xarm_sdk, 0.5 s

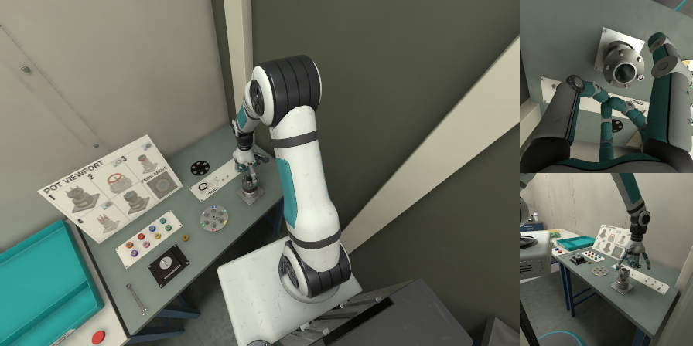R 560 -19 147, 0 0 -100, 29 96 0, 6, tips 0 -10 132, 90 -29 144, 7 9 133, -6 9 133, -91 -30 144. Camera 10 157 885, 55 -24 -80, -40 -92 0
arm.set_servo_cartesian([560.0, -19.3, 147.0, 179.9, 0.1, 163.2])
arm.set_gripper_position(30)
arm.move_thumb(0.0, -9.7, 132.5)
arm.move_index(90.0, -29.2, 144.4)
arm.move_middle(7.3, 9.0, 132.6)
arm.move_ring(-6.4, 8.9, 132.9)
arm.move_little(-90.6, -29.6, 144.5)

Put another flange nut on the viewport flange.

arm.set_servo_cartesian([559.4, -18.8, 140.2, 180.0, -0.2, 163.2])
arm.set_gripper_position(0)
arm.move_thumb(0.0, -1.0, 125.4)
arm.move_index(89.6, -29.1, 144.4)
arm.move_middle(0.2, 2.0, 125.5)
arm.move_ring(0.5, 1.8, 125.7)
arm.move_little(-90.2, -29.9, 144.2)
